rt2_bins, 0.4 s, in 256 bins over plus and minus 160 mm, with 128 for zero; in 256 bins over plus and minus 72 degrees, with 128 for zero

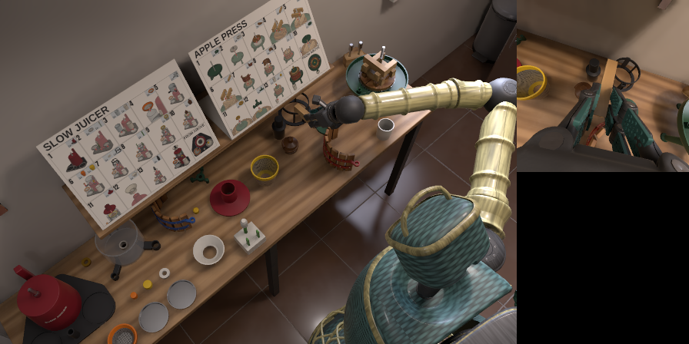R 731 -169 971, 60 11 -79, 17 -99 0, 19. Base. Camera -47 446 2323, 45 -22 -87, -52 -85 -5

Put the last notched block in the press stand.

0 120 51 141 128 128 128 238 128 128 128
